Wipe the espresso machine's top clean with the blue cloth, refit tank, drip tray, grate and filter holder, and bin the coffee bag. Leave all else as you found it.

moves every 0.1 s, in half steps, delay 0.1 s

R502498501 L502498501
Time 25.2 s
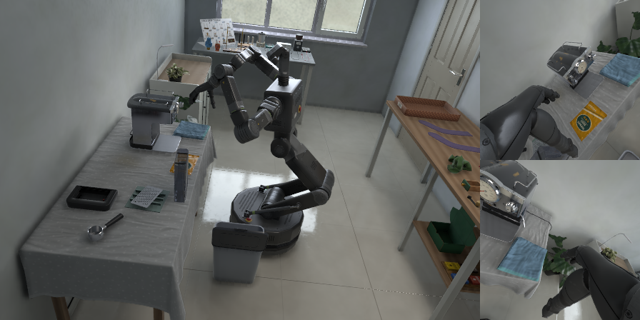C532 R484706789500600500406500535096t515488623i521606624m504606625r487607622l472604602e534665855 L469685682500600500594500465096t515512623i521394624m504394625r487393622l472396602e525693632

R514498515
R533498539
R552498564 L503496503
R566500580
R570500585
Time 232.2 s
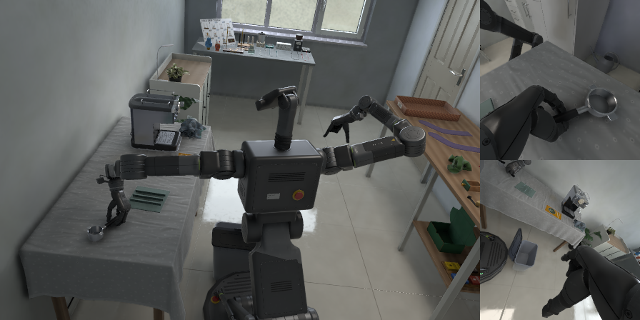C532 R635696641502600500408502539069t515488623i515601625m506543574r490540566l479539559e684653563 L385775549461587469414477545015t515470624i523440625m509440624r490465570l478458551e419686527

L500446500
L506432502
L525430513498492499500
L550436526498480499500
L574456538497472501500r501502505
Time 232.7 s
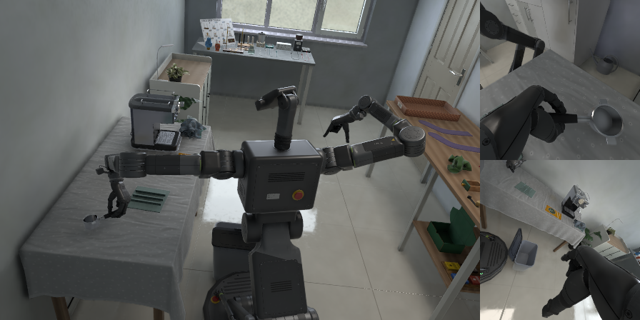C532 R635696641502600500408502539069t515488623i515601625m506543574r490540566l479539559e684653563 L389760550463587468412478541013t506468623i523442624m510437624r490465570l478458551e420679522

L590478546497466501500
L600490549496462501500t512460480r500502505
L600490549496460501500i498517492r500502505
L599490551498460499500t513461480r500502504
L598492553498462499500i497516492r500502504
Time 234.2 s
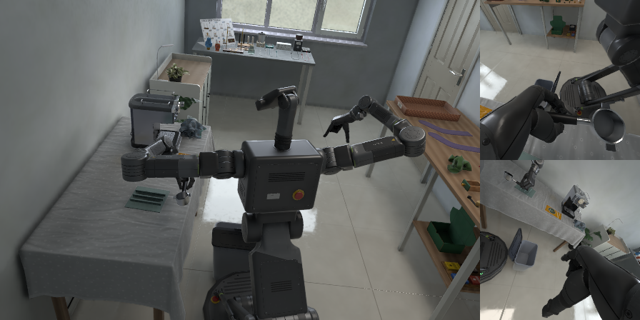C532 R635696641502600500408502539069t515488623i515601625m506543574r490540566l479539559e684653563 L463751593512584447418478447012t505468622i524444624m510437625r491470580l478458550e418692536

L578490573498462499500
L576492575498462499500
L572492573499460497500
L570490573499460497500
L568490574499460497500
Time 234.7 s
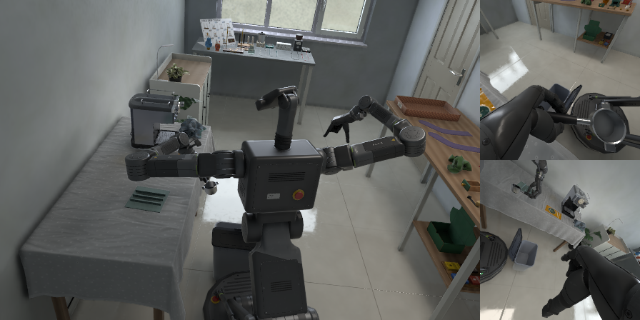C532 R635696642502600500408502539069t515488623i515601625m506543574r490540566l479539559e684653563 L484749613531583454441478422012t505468622i524444624m510437625r491470580l478458550e419700550

L563490575499462497500
L561490576499462497500
L559490575499460497500
L556490572499460497500
L554490571501462498500e524512561
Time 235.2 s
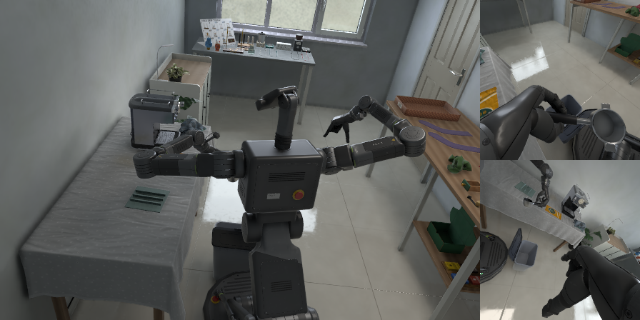C532 R635696642502600500408502539069t515488623i515601625m506543574r490540566l479539559e684653563 L501747633547582467472478407012t505468622i524444624m510437625r491470580l478458550e424707566

L551490573501462496500
L546490571501460496500
L544490570499460497500
L542488569499460497500
L540488569501460496500
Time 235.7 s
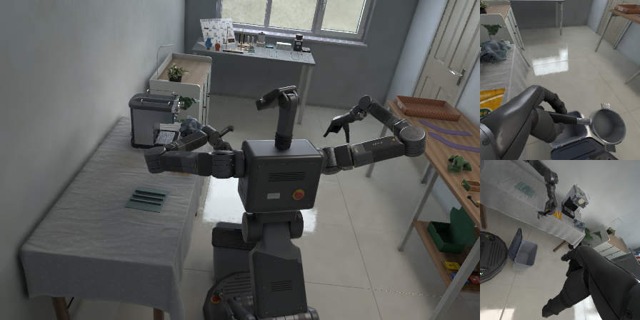C532 R635696642502600500408502539069t515488623i515601625m506543574r490540566l479539559e684653563 L515744654557581485505479402012t505468622i524444623m510437625r491470580l478458550e433711583

L539490566501462496500
L537490565501462498500
L536490563501464498500
L529490552501470498500
L521492539501478498500
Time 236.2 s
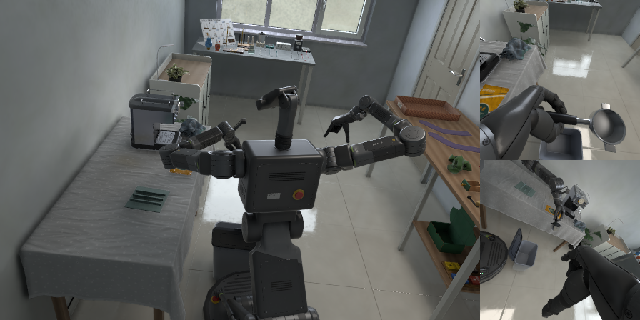C532 R635696642502600500408502539069t515488623i515601625m506543574r490540566l479539559e684653563 L525742672560580506537479410012t505468622i524444623m510437625r491470580l478458550e446714598

L509496518501488498500e517498518
L501496504e504496508
Le499498502
hold
L499498497
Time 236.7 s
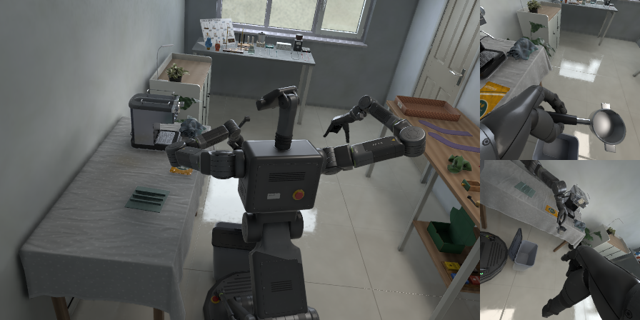C532 R635696642502600500408502539069t515488623i515601625m506543574r490540566l479539559e684653563 L527742676560579511544479413012t505468622i524444623m510437625r491470580l478458550e448714600

hold
L499498497
L498498495
hold
L497498497
hold
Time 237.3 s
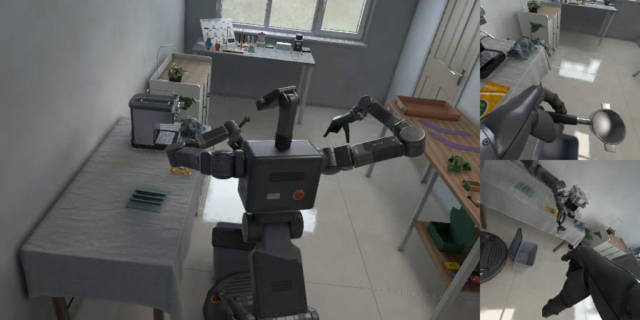C532 R635696642502600500408502539069t515488623i515601625m506543574r490540566l479539559e684653563 L527742676560579511544479413012t505468622i524444623m510437625r491470580l478458550e448714600

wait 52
B500498502
B500495505
B499492508
B499490511
B499487514
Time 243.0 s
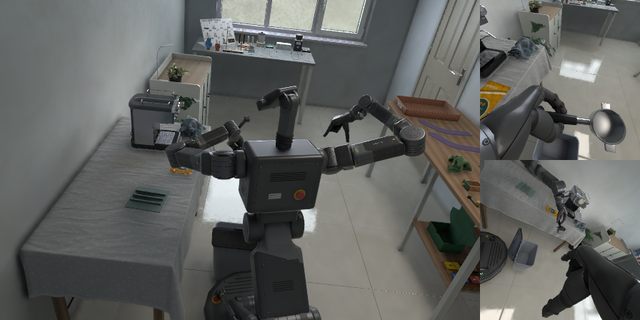C532 R636696644502600500407502537069t515488623i515601625m506543574r490540566l479539559e686653567 L527742676560579512545479413012t505468622i524444623m510437625r491470580l478458550e450714598

B499484516
B499480519
B499478522
B499476525
B498473528
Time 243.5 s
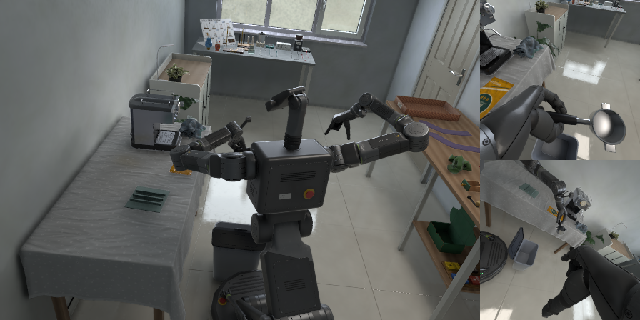C532 R639696651502600500405502531069t515488623i515601625m506543574r490540566l479539559e695653579 L528742675559579516551479417012t505468622i524444623m510437625r491470580l478458550e457714592

B498470531
B499467533
B499465535
B498462538
B498460541
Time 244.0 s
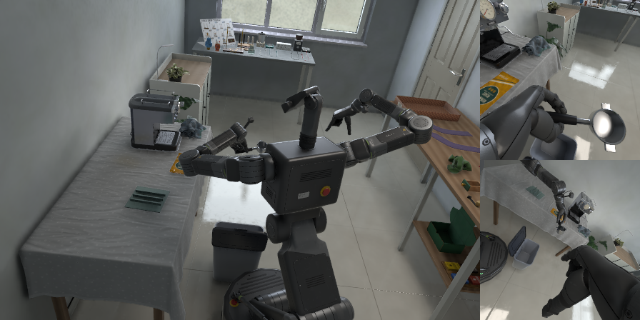C532 R642696664502600500402502518069t515488623i515601625m506543574r490540566l479539559e708653600 L530742674556579523561479424012t505468622i524444623m510437625r491470580l478458550e470714582

B499458543
B499456545
B499454548
B498451550
B498449552
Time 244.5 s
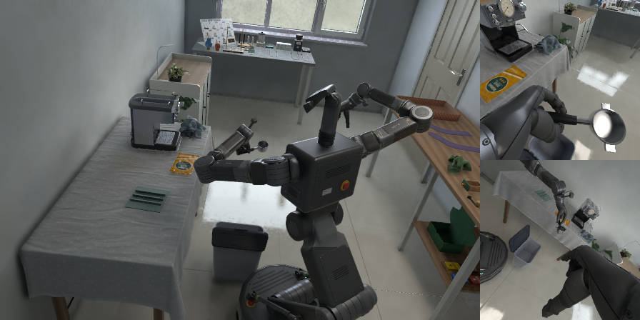C532 R644696683502600500400502501069t515488623i515601625m506543574r490540566l479539559e720653632 L532742673551579533574479436012t505468622i524444623m510437625r491470580l478458550e489714572

B499447554
B499446555
B499444557
B499442559
B499441560
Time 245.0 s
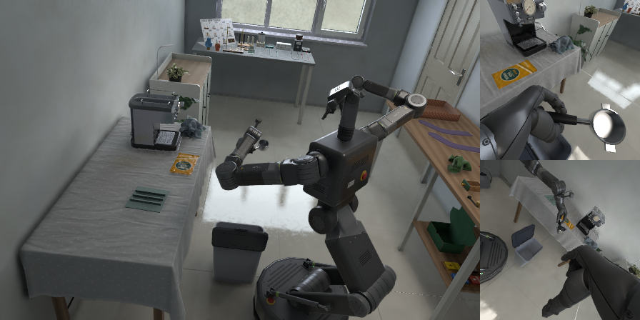C532 R643696705501600501402502480069t515488623i515601625m506543574r490540566l479539559e728653673 L535742672543579543586479453012t505468622i524444623m510437625r491470580l478458550e515714565

B498439562
B498439562
B499438564
B500436566
B499435567
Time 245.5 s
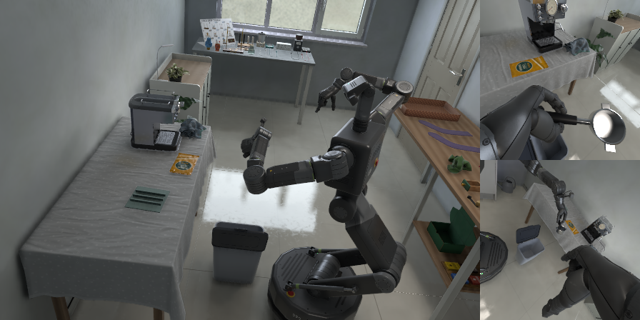C532 R635696730501600501410502457069t515488623i515601625m506543574r490540566l479539559e725653720 L538742672532579552594479475012t505468622i524444623m510437625r491470580l478458550e545714563

B499435566
B499433568
B499432569
B499432569
B499433568
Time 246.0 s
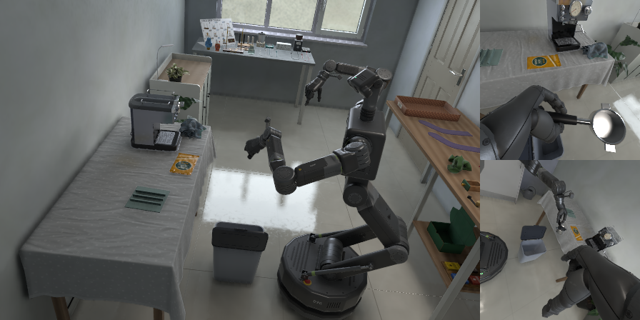C532 R621696755501600501424501435069t515488623i515601625m506543574r490540566l479539559e710653767 L542742673517579558598479500012t505468622i524444623m510437625r491470580l478458550e577714570

B499432570
B500432570
B500433568
B499433568
B499433569
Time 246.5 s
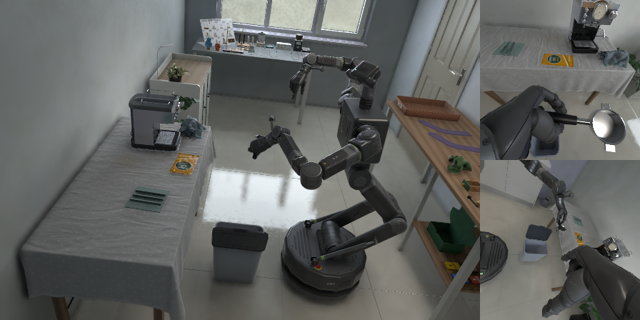C532 R600696774501600501443501418069t515488623i515601625m506543574r490540566l479539559e683653810 L545742676501579561594479525012t505468622i524444623m510437625r491470580l478458550e606714584

B499433569
B499434567
B499434567
B499435566
B499436565
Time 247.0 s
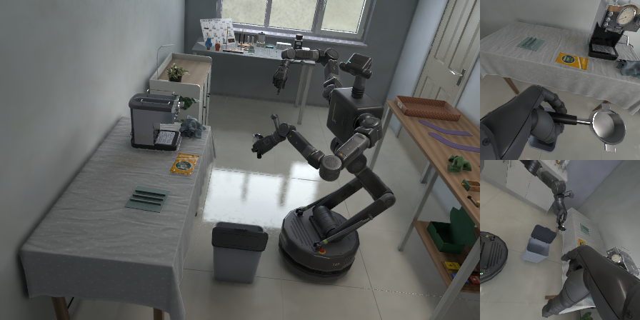C532 R575696788500600501467501406069t515488623i515601625m506543574r490540566l479539559e646653844 L547742678486579559585479549012t505468622i524444623m510437625r491470580l478458550e629714606

L499498496 B499437565
B499440562
B499440561
B499440561
B499443558
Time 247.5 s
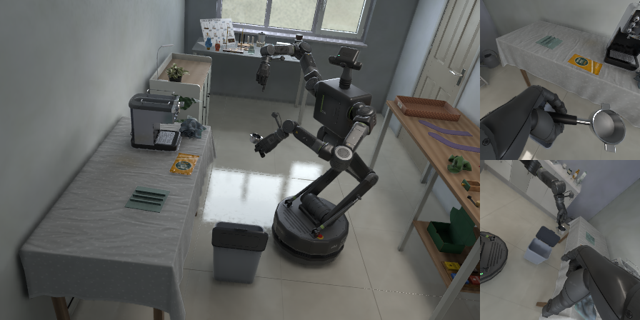C532 R549696794500600502490502400069t515488623i515601625m506543574r490540566l479539559e605653865 L549742681472579554570479568012t505468622i524444623m510437625r491470580l478458550e646714630

B498444557
B498446555
B499447554
B499450552
B499452550
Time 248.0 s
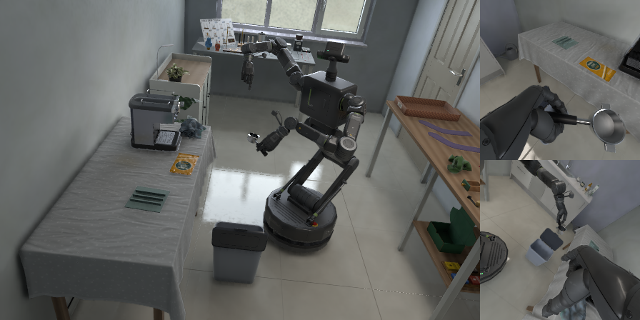C532 R526696794499600501512501401069t515488623i515601625m506543574r490540566l479539559e566653876 L550742684461579547554479581012t505468622i524444623m510437625r491470580l478458550e655714654

B498454547
B498455545
B498458543
B499461540
B499463537
